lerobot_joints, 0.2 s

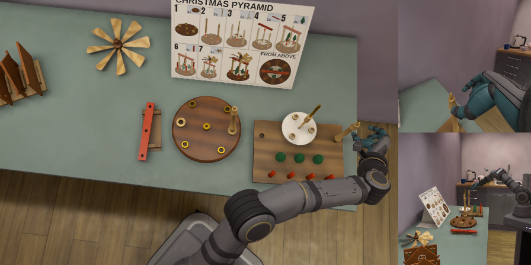R joints 78 48 -49 78 98 49 -28, -33 -617 211, 61 -36 -70, -50 -87 1, 24, tips 13 14 104, 13 65 105, 6 37 62. Torso joints 593. Base. Camera 124 -114 1192, 18 -20 -96, -76 -65 -1
{"j1.pos": 78.2, "j2.pos": 48.0, "j3.pos": -49.3, "j4.pos": 78.0, "j5.pos": 98.2, "j6.pos": 49.2, "j7.pos": -28.4, "grip.pos": 30, "thumb_x.pos": 12.7, "thumb_y.pos": 14.0, "thumb_z.pos": 103.9, "index_x.pos": 12.8, "index_y.pos": 64.9, "index_z.pos": 105.2, "middle_x.pos": 5.6, "middle_y.pos": 36.7, "middle_z.pos": 61.9, "t1.pos": 592.9, "forward.pos": 0.0, "left.pos": 0.0, "turn_left.pos": 0.0}

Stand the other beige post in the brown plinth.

{"j1.pos": 77.6, "j2.pos": 49.7, "j3.pos": -48.1, "j4.pos": 77.4, "j5.pos": 99.8, "j6.pos": 47.3, "j7.pos": -29.0, "grip.pos": 25, "thumb_x.pos": 12.7, "thumb_y.pos": 18.0, "thumb_z.pos": 104.0, "index_x.pos": 12.8, "index_y.pos": 61.4, "index_z.pos": 105.2, "middle_x.pos": 5.6, "middle_y.pos": 36.7, "middle_z.pos": 62.0, "t1.pos": 592.9, "forward.pos": 0.0, "left.pos": 0.0, "turn_left.pos": 0.0}
